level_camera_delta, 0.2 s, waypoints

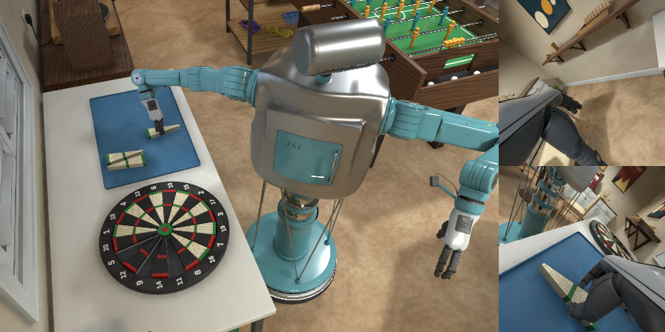R -346 1122 1204, 0 100 0, 38 0 -92, 18, tips 15 23 125, 15 68 125, 6 43 74. L 514 878 497, 0 100 0, 31 0 95, 96, tips 15 12 123, 21 -106 124, 4 -106 125. Base. Camera 1149, 2 74 67, 100 -3 0

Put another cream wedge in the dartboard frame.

R500500500500500500484t500510498i501491498m500500496
